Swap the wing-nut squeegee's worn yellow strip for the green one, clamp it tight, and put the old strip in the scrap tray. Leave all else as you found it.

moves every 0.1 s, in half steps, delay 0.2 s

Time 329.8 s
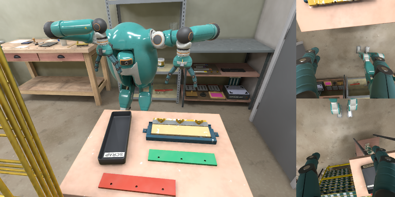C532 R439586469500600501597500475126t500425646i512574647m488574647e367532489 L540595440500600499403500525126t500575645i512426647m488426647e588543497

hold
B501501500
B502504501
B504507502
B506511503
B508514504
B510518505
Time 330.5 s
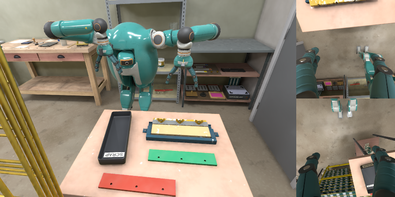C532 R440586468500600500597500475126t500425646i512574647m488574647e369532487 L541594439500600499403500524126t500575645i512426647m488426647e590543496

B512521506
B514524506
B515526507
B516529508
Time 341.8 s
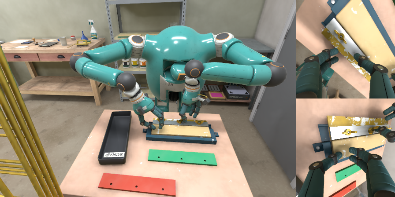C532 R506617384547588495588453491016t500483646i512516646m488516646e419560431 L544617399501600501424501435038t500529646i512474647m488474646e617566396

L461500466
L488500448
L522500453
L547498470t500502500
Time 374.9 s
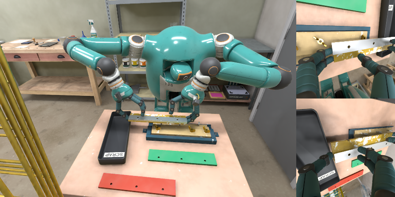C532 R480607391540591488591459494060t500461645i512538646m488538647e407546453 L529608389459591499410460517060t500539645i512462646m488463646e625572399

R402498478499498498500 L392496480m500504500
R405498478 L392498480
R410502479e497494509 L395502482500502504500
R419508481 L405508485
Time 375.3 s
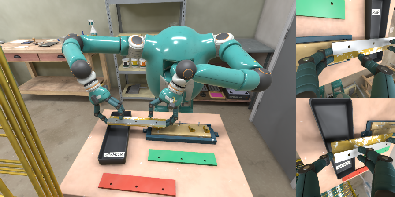C532 R457607386540591488591459494060t500461645i512538646m488538647e404544461 L506608384459591498410460517060t500539645i512462646m488463646e603571394

R445518485 L431516490i500511499
R478530492 L463526495m500504500
R500530496502500499500 L486528500501500502500
R508520497506500498500 L494518502507500503500
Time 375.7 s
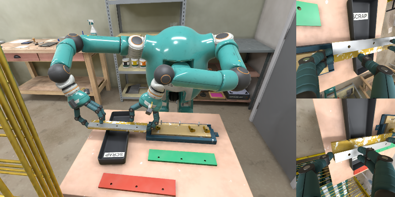C532 R439610382540591488591459494059t500461645i512538646m488538647e404545462 L488610380459591499410459517060t500539645i512462646m488463646e584570395

R508510497508500497500 L494508502507500503500m500503500
hold
hold
hold
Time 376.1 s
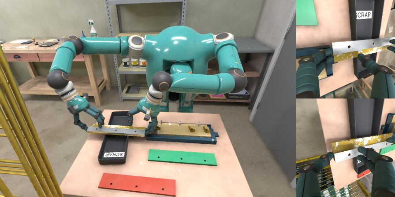C532 R438615382540591492591459492059t500461645i512538646m488538647e404547460 L487615379459591502410459515060t500539645i512462647m488462647e583572396

R503498498503498498500 L497498499507502503500
R498498497508498497500t500509499 L502498499511502502500
R496500498505500497500 L504498500i500510499
R494498499t500506500 L506496498
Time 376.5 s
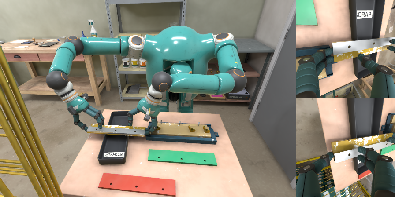C532 R438615382541591493591459492059t500462645i512538646m488538647e404548459 L487615379459591503410459515059t500539645i512463647m488463647e583572396

R491488501 L509488499i500507499m500498500
R491478501t500502500 L512478500i500505499
R491462501t500500499 L511462498i500502500
R494452502t500495500 L509452499i500495501
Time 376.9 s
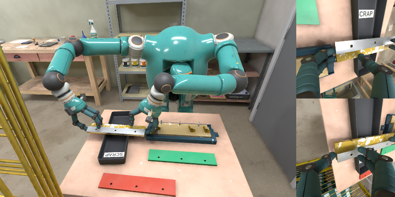C532 R436614382542591495590458491053t500467645i512538646m488538647e404548458 L489614379458591506410458514055t500539645i512468646m488465647e584572396

R494458502t500493500 L504458500i500492501m500499500
R496472500502500499500 L503472501
R500486500 L502486499i500495500
R502496499
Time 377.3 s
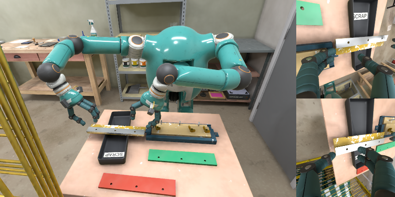C532 R435605382542591495590458491056t500465645i512538646m488538647e404546459 L491605379458591506411458514057t500539645i512467647m488463647e586568395

L500500500
hold
Rt500499500
Rt500494502i500506501m500506501
Rt500486504i500517503m500517503
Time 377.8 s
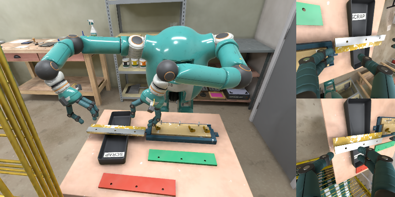C532 R435604382542591496590458491059t500462645i512538646m488538647e405545459 L491604379458591506411458514060t500539645i512462647m488462647e586567395

Rt500471502i500524502m500529501
Rt500472500i500530499m500529499
Rt500476496i500522497m500521497
Rt500487497
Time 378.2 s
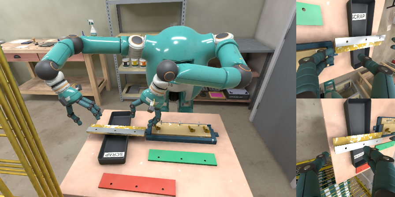C532 R435604382542591496590458491108t500436648i512561649m488563649e405545459 L491604379458591506411458514060t500539645i512462647m488462647e586567395

Rt500494498
Rt500499500
Rt500505500i500496500m500496500 L502500499t500496500i500504500m500504500
R511500498501504502500t500513500i500488500m500488500 L512500500501496497500t500488500i500512500m500512500
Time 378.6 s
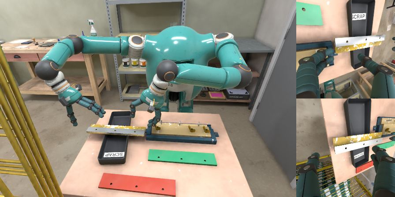C532 R435604382542591496590458491126t500424645i512573646m488573647e405545459 L491604379458591506411458514060t500539645i512462647m488462647e586567395

R526500493502512503500i500488500 L529500500501494494500t500488500m500512500
R549502483505522504500t500510499i500489499m500490499 L557498499501488494500t500488500i500512500m500512500
R569504477509532506500t500507500i500489500m500490500 L580498498502482492500t500495499i500504499m500504499
R587506472510540508500t500506500i500488500m500489500e513498465 L599500498504476488500t500485496i500511497m500511497
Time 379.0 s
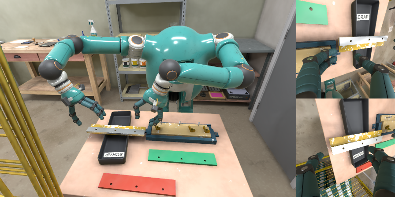C532 R438604381540591494590459484109t500436646i512562647m488562647e405545458 L495604379460592505409460511040t500529646i512472647m488472647e588566394

R599506469510546508500t500506500i500487500m500488500e521498451 L607498500505474485500t500497499i500503499m500503499
R605506468513548508500t500506499i500488497m500489499e530502436 L613498501505474485500t500488497i500509498m500509498
R604504466513550508500t500507499i500488492m500489494 L612498499503474486500t500504502i500498502m500498502
R604506466513550508500t500508500i500490490m500488489 L612502499505474485500t500504502
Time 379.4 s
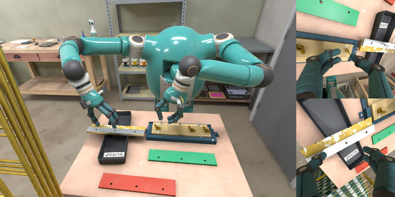C532 R458605375532594490583467454088t500444646i512548646m488550647e408546450 L518603379468595501406468492022t500519644i512480645m488480645e605566394

R603506467511550510500t500509499i500495493m500494493 L612498499505474485500
R603506467511550510500t500510496i500496494m500496493 L612498499505474485500
R604506466513550508500t500510492m500498496e580496417 L612500499505474485500m500499500
R605506468513550508500t500507492 L613500498505474485500
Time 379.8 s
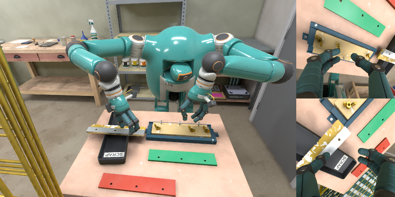C532 R484607366519598489558480421065t500455644i512536636m488537638e423547428 L546603379479598498407480470027t500522645i512478647m488479647e628563399

R604506469511548510500t500505493 L612498499505476485500
R603506467510548508500t500503494 L612498499505474485500
R604506466512550507500t500502500i500499499m500498499 L610500500505474485500
R603508467513550508500t500504502i500496499m500495499e628498451 L600498500503476486500
